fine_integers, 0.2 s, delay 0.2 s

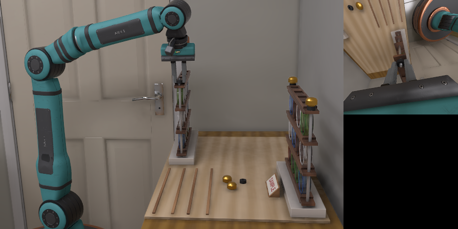R 565 36 320, -6 26 -96, -97 -23 0, 20. Camera 1047 -1423 560, -32 92 -23, 95 33 -3
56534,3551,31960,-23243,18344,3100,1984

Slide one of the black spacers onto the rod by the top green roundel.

56443,3548,31353,-23246,18337,3102,0
